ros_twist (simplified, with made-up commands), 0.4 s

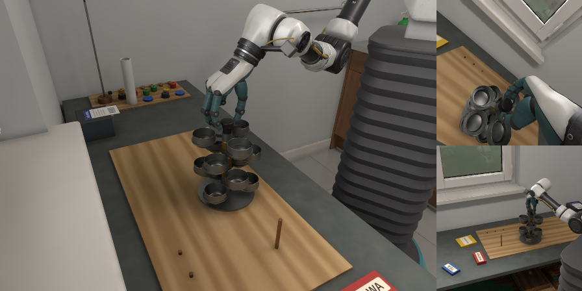R 605 -337 1003, 0 0 -100, 90 -43 0, 38, tips 15 20 124, 24 73 125, 7 73 125, -10 40 66, -21 38 59. Base. Camera 1136 -1 1320, -71 -48 -52, -56 83 0

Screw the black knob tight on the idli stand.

twist: {linear: {x: 0.001, y: 0.001, z: -0.001}, angular: {x: 0.00, y: -0.01, z: 1.93}}
gripper: {position: 0.038}
thumb: {thumb_x: 0.000, thumb_y: 0.000, thumb_z: 0.000}
index: {index_x: 0.000, index_y: 0.000, index_z: 0.000}
middle: {middle_x: 0.000, middle_y: 0.000, middle_z: 0.000}
ring: {ring_x: 0.000, ring_y: 0.000, ring_z: 0.000}
little: {little_x: 0.000, little_y: 0.000, little_z: 0.000}
cmd_vel: {linear: {x: 0.000, y: 0.000}, angular: {z: 0.000}}
